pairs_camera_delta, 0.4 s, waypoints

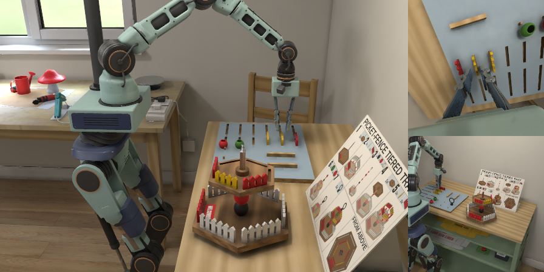R 298 -41 1581, 2 91 41, -99 -2 10, 24. Base. Camera 701, -2 -91 -41

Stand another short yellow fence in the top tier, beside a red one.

position x=+0 y=+40 z=+14 rotation rx=+0.5 ry=+0.2 rz=-0.4 | base forward=+0 left=+0 turn_left=+0.0
